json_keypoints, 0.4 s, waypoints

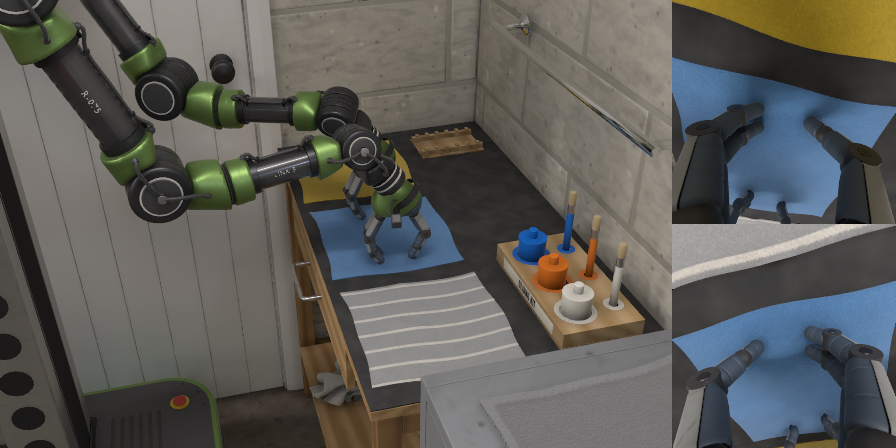R 624 -176 817, -1 0 -100, -98 19 1, 44, tips 0 -31 146, 12 30 147, -12 31 147. L 627 -4 818, -1 0 -100, 100 9 -1, 43, tips 0 31 145, 12 -30 147, -12 -30 147. Base. Camera 279 -1358 1649, 16 83 -53, 97 -22 -5
{"right": {"points": [624.9, -176.0, 937.2, 655.2, -182.4, 816.8, 592.1, -170.0, 817.5], "thumb": [0.0, -31.0, 145.6], "index": [11.5, 30.2, 146.7], "middle": [-11.5, 30.5, 146.8]}, "left": {"points": [628.4, -3.8, 937.6, 658.4, -1.1, 817.2, 595.4, -6.6, 818.0], "thumb": [0.0, 30.6, 145.4], "index": [11.5, -29.7, 146.8], "middle": [-11.5, -29.7, 146.8]}, "base": [0.0, 0.0, 0.000]}

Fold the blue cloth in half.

{"right": {"points": [624.8, -176.3, 933.5, 646.1, -181.1, 813.3, 600.2, -172.1, 813.8], "thumb": [0.0, -26.1, 145.6], "index": [11.5, 25.1, 146.7], "middle": [-11.5, 25.4, 146.7]}, "left": {"points": [629.2, -4.2, 934.6, 650.3, -2.2, 814.3, 604.8, -6.3, 815.0], "thumb": [0.0, 26.1, 145.2], "index": [11.5, -25.3, 146.8], "middle": [-11.5, -25.1, 146.8]}, "base": [-0.1, 0.0, 0.000]}
